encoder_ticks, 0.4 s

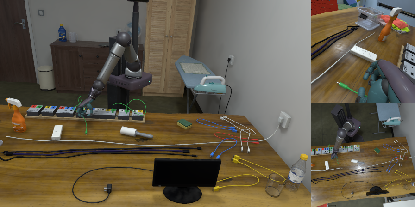R joints 67 48 -25 112 -18 -14 78, 83 -521 838, 33 -19 -92, -63 -77 -7, 10, tips 18 29 106, 17 65 108, 7 43 74, -10 40 66, -21 39 59. Torso joints 686. Base. Camera 1215 -1425 1647, -49 76 -43, 82 57 7
2811,2589,1765,3322,1840,1884,2939,10,18,29,106,17,65,108,7,43,74,-10,40,66,-21,39,59,686,0,0,2048

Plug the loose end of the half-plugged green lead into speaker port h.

2721,2710,1694,3323,1964,1760,2970,10,18,30,106,17,66,108,7,43,75,-10,40,66,-21,39,59,687,0,0,2048
